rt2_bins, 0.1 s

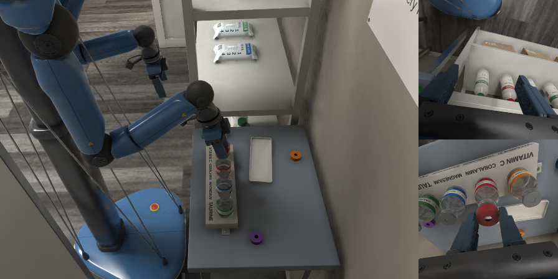R 430 -160 138, 26 -3 -97, 12 99 0, 36. L 222 229 93, 15 0 -99, 0 100 0, 94. Base. Camera 390 -888 962, 0 68 -73, 100 -5 -4

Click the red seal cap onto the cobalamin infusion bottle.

0 128 128 127 128 128 128 255 128 128 128 128 128 128 0 128 128 128
